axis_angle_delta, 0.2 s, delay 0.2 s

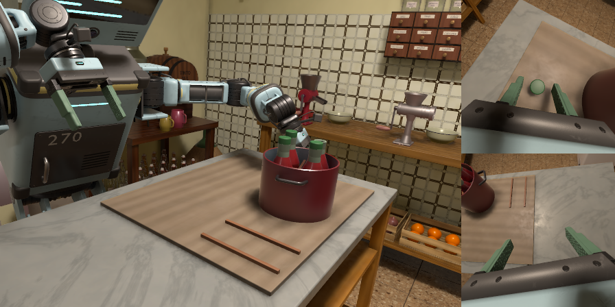R 472 -109 240, 54 20 -82, 34 -94 0, 105. L 598 499 48, 53 22 -82, 38 -92 0, 57. Base. Camera 1127 -397 393, -67 68 -30, 70 72 6

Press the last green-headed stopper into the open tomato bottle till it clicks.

right position: 0.0 0.0 0.0
left position: 0.2 0.0 -0.6; rotation: 0.20 -0.79 -0.58 0.1
